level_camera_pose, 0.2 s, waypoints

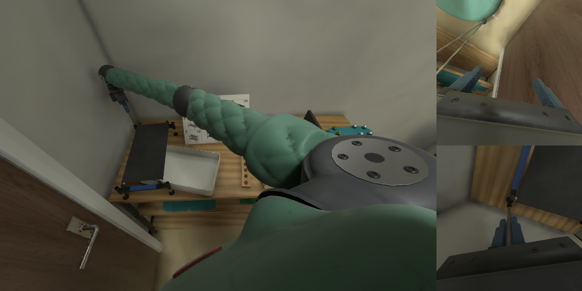R -525 618 788, 0 100 0, 59 0 -81, 11. L -292 957 -185, -25 87 42, -90 -5 -44, 110. Base. Head -38 50. Camera 1653, 0 77 64, 100 0 0
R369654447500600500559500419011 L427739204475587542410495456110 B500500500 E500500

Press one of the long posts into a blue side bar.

R369654447500600500559500419000 E501500
